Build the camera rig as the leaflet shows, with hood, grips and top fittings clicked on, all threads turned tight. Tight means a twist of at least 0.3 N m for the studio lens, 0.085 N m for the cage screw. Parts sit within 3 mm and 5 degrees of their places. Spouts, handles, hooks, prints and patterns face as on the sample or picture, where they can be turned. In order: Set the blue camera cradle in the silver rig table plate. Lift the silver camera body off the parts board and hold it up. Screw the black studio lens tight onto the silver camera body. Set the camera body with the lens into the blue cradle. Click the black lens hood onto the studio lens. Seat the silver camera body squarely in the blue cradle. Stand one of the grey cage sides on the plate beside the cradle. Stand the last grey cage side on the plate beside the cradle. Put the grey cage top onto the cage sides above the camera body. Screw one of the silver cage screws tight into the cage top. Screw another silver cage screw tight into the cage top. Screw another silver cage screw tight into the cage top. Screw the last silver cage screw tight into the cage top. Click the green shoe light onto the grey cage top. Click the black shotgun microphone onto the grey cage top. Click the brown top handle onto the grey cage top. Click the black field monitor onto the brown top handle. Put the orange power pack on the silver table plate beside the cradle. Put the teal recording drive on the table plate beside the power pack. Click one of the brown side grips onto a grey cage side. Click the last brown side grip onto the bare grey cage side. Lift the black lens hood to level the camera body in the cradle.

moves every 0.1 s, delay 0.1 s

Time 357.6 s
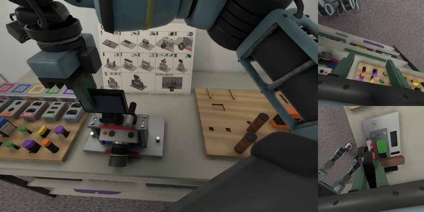C547 R464556307502600501506499600018e538514321 L414551254500600500400500497070e373516192 E473547

R501514500
hold
R500500501
hold
hold
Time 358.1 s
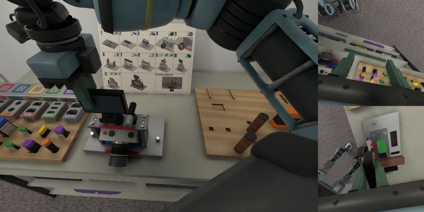C547 R464556307502600501506499600018e538514322 L414551254500600500400500497070e373516193 E473547

hold
R500500499500500499500
R500500500
R501501500499500499525
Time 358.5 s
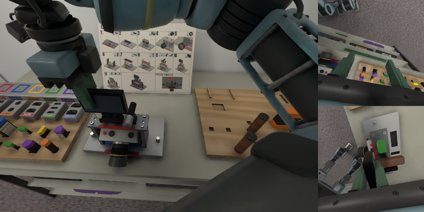C547 R464556307502600501507499600018e538514321 L414551254500600500400500497070e373516192 E473547

hold
hold
hold
R500495500
